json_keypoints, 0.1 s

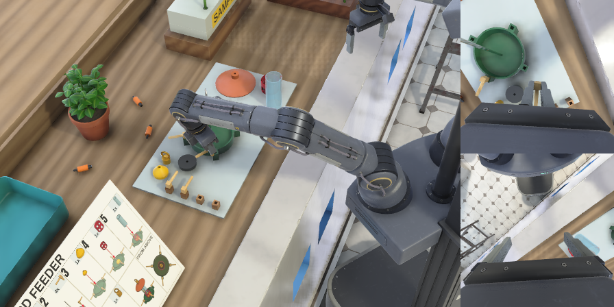R 377 7 1268, 0 0 -100, 0 100 0, 110. L 390 552 1109, 1 -26 -97, -100 -7 0, 13. Base. Camera -742 1033 2536, 58 -28 -77, -50 -87 -6
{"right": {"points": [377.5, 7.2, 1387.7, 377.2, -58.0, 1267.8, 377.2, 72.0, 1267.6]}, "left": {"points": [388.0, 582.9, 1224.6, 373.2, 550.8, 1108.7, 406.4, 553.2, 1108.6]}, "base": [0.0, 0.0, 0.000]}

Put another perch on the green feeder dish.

{"right": {"points": [377.5, 7.2, 1387.7, 377.3, -57.8, 1267.7, 377.3, 72.2, 1267.6]}, "left": {"points": [388.0, 576.4, 1223.8, 382.1, 543.2, 1107.8, 409.5, 550.2, 1107.8]}, "base": [0.0, -0.3, 0.000]}
